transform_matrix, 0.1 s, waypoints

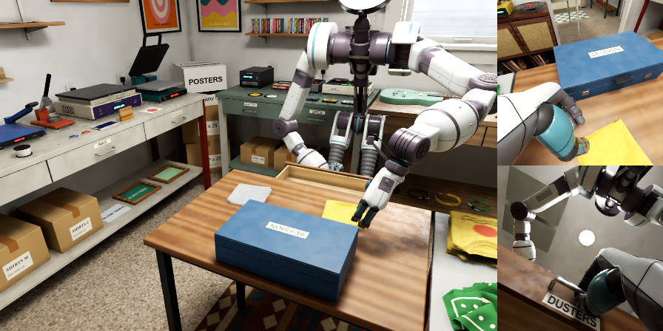R 371 -7 729, 97 10 21, -21 0 98, 0, tips 20 52 151, 27 64 153, 6 60 152. L 878 186 875, -30 -37 -88, -95 0 32, 27, tips 21 -34 153, 30 -82 154, 5 -81 155. Base. Camera 1824 294 1456, -80 -42 -42, -45 89 -2
right matrix: -0.093 -0.210 0.973 0.371 0.995 0.004 0.096 -0.007 -0.025 0.978 0.209 0.729; gripper: 0.000; thumb: 0.020 0.052 0.151; index: 0.027 0.064 0.153; middle: 0.006 0.060 0.152
left matrix: 0.114 -0.948 -0.296 0.878 -0.929 0.004 -0.370 0.186 0.352 0.317 -0.881 0.875; gripper: 0.027; thumb: 0.021 -0.034 0.153; index: 0.030 -0.082 0.154; middle: 0.005 -0.081 0.155
base: 0.000 0.000 0.000

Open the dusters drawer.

right matrix: -0.094 -0.200 0.975 0.363 0.995 0.005 0.097 -0.008 -0.024 0.980 0.198 0.729; gripper: 0.001; thumb: 0.026 0.079 0.139; index: 0.029 0.048 0.145; middle: 0.007 0.056 0.149
left matrix: 0.111 -0.946 -0.304 0.877 -0.930 0.009 -0.368 0.186 0.351 0.323 -0.879 0.875; middle: 0.005 -0.082 0.154
